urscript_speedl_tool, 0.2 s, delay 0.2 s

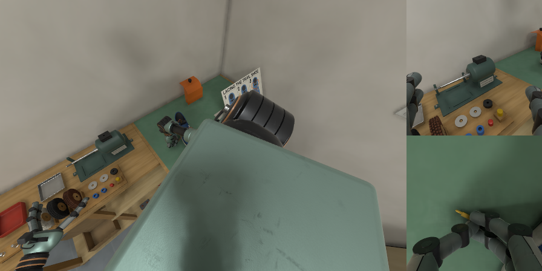R -207 834 460, 0 100 0, 48 0 88, 0, tips 0 -3 143, 12 3 145, -12 2 145. L -536 574 59, -20 19 96, 97 20 16, 126, tips 0 75 145, 12 -74 147, -12 -74 147. Base. Head -62 57. Camera 1649, 0 84 54, 100 0 0

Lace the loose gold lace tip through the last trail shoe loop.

speedl(in_tool([0.001, -0.001, -0.043, 0.00, 0.00, 0.00]), a=5) # right
rq_move(255) # right
set_thumb([0.000, 0.000, 0.000]) # right
set_index([0.000, 0.000, 0.000]) # right
set_middle([0.000, 0.000, 0.000]) # right
speedl(in_tool([0.000, 0.000, 0.000, 0.00, 0.00, 0.00]), a=5) # left
rq_move(0) # left
set_thumb([0.000, 0.000, 0.000]) # left
set_index([0.000, 0.000, 0.000]) # left
set_middle([0.000, 0.000, 0.000]) # left
set_base([0.000, 0.000, 0.00])
set_head([0.00, 0.00])
